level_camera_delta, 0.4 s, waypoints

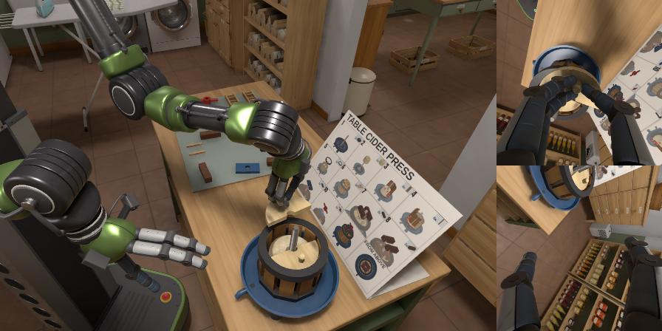R -118 479 273, 76 64 -9, 63 -77 -7, 126, tips 0 -75 146, 12 74 147, -12 74 147. L 88 549 501, -3 100 -2, 71 4 70, 3, tips 0 10 145, 12 -11 146, -12 -8 146. Base. Camera 773, 0 67 74, 100 -1 0

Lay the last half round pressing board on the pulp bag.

R500500500500499500500t500500500i500500500m500500500 L505520456499511500497t500495498i500504498m500503499 B500500500
